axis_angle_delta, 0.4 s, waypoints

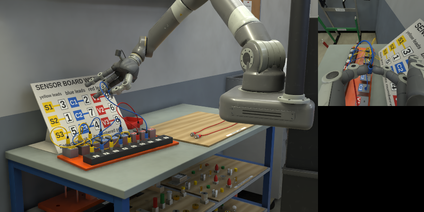R 667 -41 229, 25 74 -63, 95 -32 0, 7, tips 0 -18 157, 30 108 170, 0 12 159, -30 95 177. Base. Camera -159 1385 506, 38 -90 -20, -92 -39 1

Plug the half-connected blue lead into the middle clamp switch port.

position: 0.9 1.5 -8.1; rotation: 0.28 -0.16 -0.95 21.1; gripper: 0.0; thumb: 0.0 0.9 -0.5; index: 0.0 0.0 0.0; middle: 0.0 -1.5 -0.8; ring: 0.0 0.0 0.0
base: 0.0 0.0 0.0
